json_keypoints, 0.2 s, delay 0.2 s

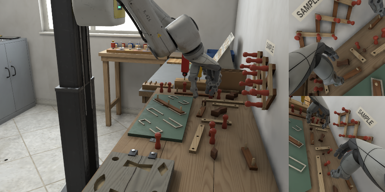R 486 -371 1003, 0 0 -100, 78 62 0, 46, tips 14 20 134, 26 82 136, 7 82 135, -11 44 71. L 508 -129 963, -1 0 -100, -97 23 0, 65, tips 12 -10 134, 25 -91 136, 7 -92 135, -11 -44 71. Camera 413 -1218 1275, -14 94 -33, 99 14 0
{"right": {"points": [485.8, -371.7, 1122.9, 460.1, -391.6, 1002.8, 511.8, -350.7, 1003.0], "thumb": [13.5, 19.7, 133.8], "index": [26.2, 81.7, 135.8], "middle": [6.9, 81.9, 135.4], "ring": [-10.7, 43.7, 70.9]}, "left": {"points": [508.9, -128.7, 1083.2, 466.9, -118.9, 963.4, 549.8, -138.7, 963.0], "thumb": [12.0, -10.3, 133.9], "index": [25.4, -91.5, 135.5], "middle": [7.1, -91.9, 135.3], "ring": [-10.6, -43.7, 71.2]}}

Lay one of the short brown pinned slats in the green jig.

{"right": {"points": [485.8, -371.7, 1123.0, 460.1, -391.6, 1002.9, 511.7, -350.8, 1003.1], "thumb": [13.2, 19.5, 133.8], "middle": [6.9, 82.0, 135.3], "ring": [-10.8, 43.7, 71.0]}, "left": {"points": [508.9, -128.8, 1066.0, 476.0, -121.0, 946.1, 540.7, -136.5, 945.8], "thumb": [14.2, -21.4, 133.9], "index": [25.4, -80.9, 135.5], "middle": [7.1, -81.2, 135.3], "ring": [-10.5, -43.3, 71.2]}}
